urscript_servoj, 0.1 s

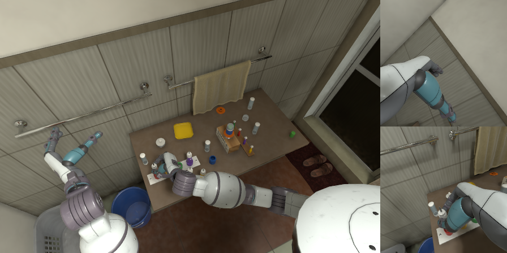R joints 44 7 -56 105 -17 -76 109, 661 205 129, 38 58 -72, 83 -56 -1, 10, tips 21 36 153, 24 76 154, 9 55 79. L joints 35 20 23 132 24 -68 88, 680 406 525, 85 -52 -10, -52 -86 3, 119, tips 21 13 152, 30 -130 154, 6 -130 154. Torso joints 506. Base. Camera 176 224 1106, 53 -23 -82, -42 -91 -2
servoj([0.7610, 0.1202, -0.9786, 1.8252, -0.2945, -1.3323, 1.9061]) # right
rq_move(235) # right
set_thumb([0.021, 0.036, 0.153]) # right
set_index([0.024, 0.076, 0.154]) # right
set_middle([0.009, 0.055, 0.079]) # right
servoj([0.6093, 0.3421, 0.3987, 2.3120, 0.4245, -1.1920, 1.5424]) # left
rq_move(0) # left
set_thumb([0.021, 0.013, 0.152]) # left
set_index([0.030, -0.130, 0.154]) # left
set_middle([0.006, -0.130, 0.154]) # left
set_torso([0.506])
set_base([0.000, 0.000, 0.0000])

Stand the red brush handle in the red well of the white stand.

servoj([0.7495, 0.1215, -0.9800, 1.8089, -0.3058, -1.3092, 1.9145]) # right
rq_move(255) # right
set_thumb([0.022, 0.050, 0.150]) # right
set_index([0.025, 0.064, 0.150]) # right
